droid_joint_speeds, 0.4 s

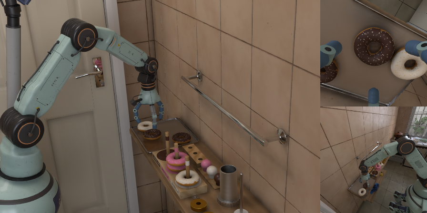R joints -29 28 92 -7 51 -61, 444 257 85, 0 -1 -100, -9 100 -1, 95, tips 0 -56 147, 48 27 147, -48 28 147. Torso joints 189. Base. Camera 233 -1442 903, 14 90 -40, 98 -18 -7

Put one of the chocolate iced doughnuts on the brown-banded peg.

[0.00, 0.05, 0.01, -0.01, -0.05, 0.01, 0.33, 0.000, 0.000, 0.000, 0.000, 0.000, 0.000, 0.000, 0.000, 0.000, 0.000, 0.000, 0.000, 0.000]
